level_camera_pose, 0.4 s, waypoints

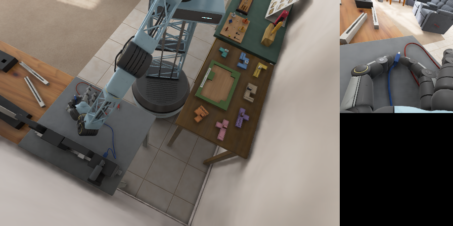R -437 1092 493, -49 42 77, 79 -15 59, 14, tips 0 -20 175, 30 114 166, 0 18 177, -30 113 167. Base. Camera 1113, 12 92 37, 99 -13 0
R391773373451542577579485559014t500500500i500500500m500500500r500500500 B500500500

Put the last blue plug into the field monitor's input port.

R391773373451541577579485559000t500504501i500511491m500495501r500512490
